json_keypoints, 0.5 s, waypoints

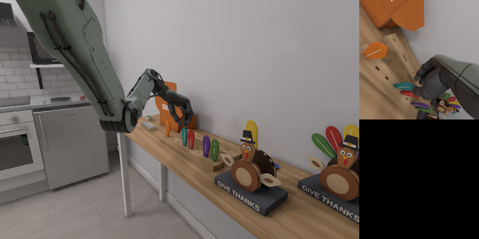R 652 188 148, -10 -50 -86, 98 -19 0, 16, tips 20 38 149, 31 74 150, 8 74 150, -13 49 79. Base. Camera -39 -408 429, 71 64 -28, 67 -74 0
{"arm": {"points": [664.0, 247.0, 251.5, 634.2, 191.1, 147.9, 669.9, 184.0, 147.9], "thumb": [19.9, 38.3, 149.0], "index": [31.1, 73.9, 149.9], "middle": [8.2, 73.8, 150.1], "ring": [-13.2, 48.7, 79.3]}, "base": [0.0, 0.0, 0.000]}

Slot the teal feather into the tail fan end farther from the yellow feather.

{"arm": {"points": [662.5, 236.3, 212.0, 632.9, 181.9, 107.6, 669.1, 174.8, 107.5], "thumb": [19.9, 37.9, 149.0], "index": [31.1, 74.0, 149.9], "middle": [8.1, 74.2, 150.2], "ring": [-13.2, 48.4, 78.9]}}
